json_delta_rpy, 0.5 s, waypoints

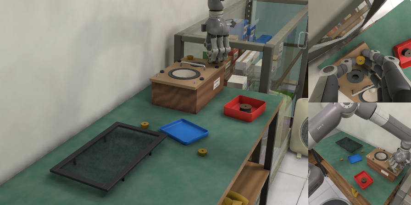R 529 -458 148, -2 3 -100, -59 80 3, 24, tips 0 -22 176, 30 15 176, 0 25 179, -30 16 177. Base. Camera 378 1218 683, 22 -88 -41, -97 -24 -1

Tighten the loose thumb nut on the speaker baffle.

{"arm": {"position": {"x": -3.3, "y": -1.2, "z": -0.4}, "rotation": {"roll": 0.0, "pitch": 0.2, "yaw": -0.1}, "grip": 0.25, "thumb": {"thumb_x": 0.0, "thumb_y": -7.6, "thumb_z": 0.4}, "index": {"index_x": 0.0, "index_y": 9.9, "index_z": 0.8}, "middle": {"middle_x": 0.0, "middle_y": 6.3, "middle_z": 0.3}, "ring": {"ring_x": 0.0, "ring_y": 9.2, "ring_z": 1.0}}, "base": {"forward": -0.1, "left": 0.0, "turn_left": 0.0}}
